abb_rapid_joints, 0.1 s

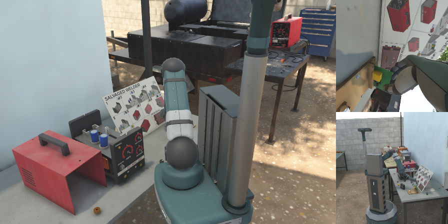R joints 103 47 107 -42 -70, -113 -648 77, -70 -52 -49, 59 -81 2, 26, tips 15 26 124, 21 67 125, 4 67 126. Torso joints 568. Base. Camera 304 680 816, -25 -85 -46, -96 29 -2
MoveAbsJ [102.7,47.4,106.5,-41.5,-70.4], vmax, fine, tool0;
g_MoveTo 25.6;
Set_thumb [14.8,26.3,124.5];
Set_index [21.0,66.9,125.4];
Set_middle [3.9,67.0,125.5];
Set_torso [567.8];
Set_base [0.0,0.0,0.0];

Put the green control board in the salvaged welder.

MoveAbsJ [103.4,49.2,104.2,-41.1,-70.7], vmax, fine, tool0;
g_MoveTo 25.9;
Set_thumb [15.0,26.2,124.7];
Set_index [21.0,67.1,125.5];
Set_middle [3.9,67.2,125.6];
